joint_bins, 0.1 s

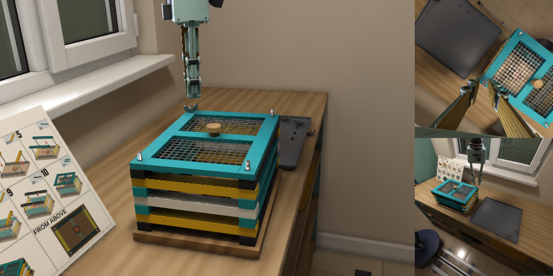R joints 13 40 98 0 42 107, 807 -185 241, 0 0 -100, -86 51 0, 27. Torso joints 252. Base. Camera 31 433 492, 71 -60 -37, -66 -75 -5

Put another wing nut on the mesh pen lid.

129 129 127 128 129 121 38 128 128 128 128
